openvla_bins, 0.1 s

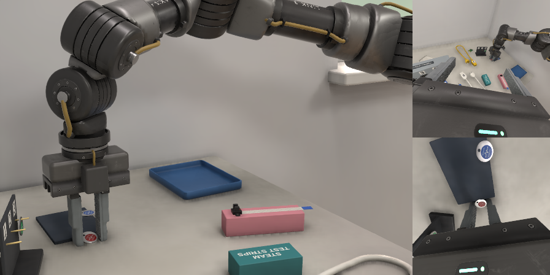R -167 138 833, 0 96 26, 87 -13 48, 24. L 242 -137 524, -92 28 26, 19 -25 95, 110. Base. Camera 364, 0 -97 -26

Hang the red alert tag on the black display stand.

128 126 127 128 128 128 42 128 128 128 128 128 128 255 128 128 128
